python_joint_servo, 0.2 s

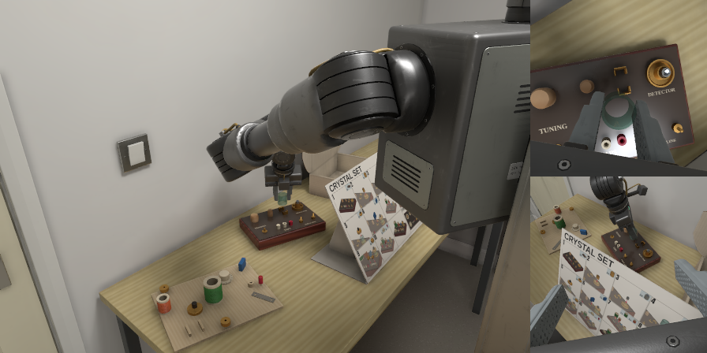R joints 53 52 -38 123 -64 5 -111, 494 -161 401, 25 80 -54, 97 -21 14, 110. L joints 57 21 -65 68 -63 -39 -80, 653 173 117, 36 -9 -93, -25 -97 0, 30. Torso joints 891. Base. Camera -420 532 709, 87 -25 -42, -29 -96 -3
right.servo_j([0.929, 0.903, -0.657, 2.143, -1.110, 0.080, -1.936])
right.gripper.move(0.110)
left.servo_j([1.001, 0.374, -1.133, 1.192, -1.102, -0.684, -1.389])
left.gripper.move(0.030)
torso.move(0.891)
base.move(0.000, 0.000, 0.000)

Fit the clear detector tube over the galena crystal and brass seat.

right.servo_j([0.928, 0.904, -0.656, 2.144, -1.110, 0.080, -1.936])
left.servo_j([1.072, 0.230, -1.180, 0.944, -1.062, -0.585, -1.555])
left.gripper.move(0.028)
